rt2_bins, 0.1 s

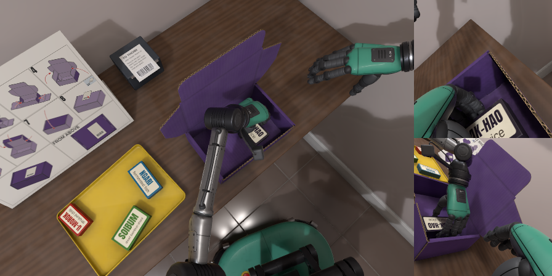R 559 -206 922, 14 23 -96, 49 83 27, 96, tips 15 -13 123, 21 106 124, 4 107 126, -12 107 122, -28 102 104. L 566 -13 785, 0 0 -100, -29 96 0, 51, tips 16 -10 124, 21 -76 125, 4 -76 125, -12 -75 122, -28 -83 109. Base. Camera 375 174 1449, 30 -7 -95, -34 -94 -3

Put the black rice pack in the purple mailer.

0 128 128 128 128 128 128 0 128 128 128 128 128 128 128 128 128 128 128 128 128 128 128 128 128 128 128 128 128 159 128 128 128 128 128 128 128 128 128 128 128 128 128 128 128 128 128 128
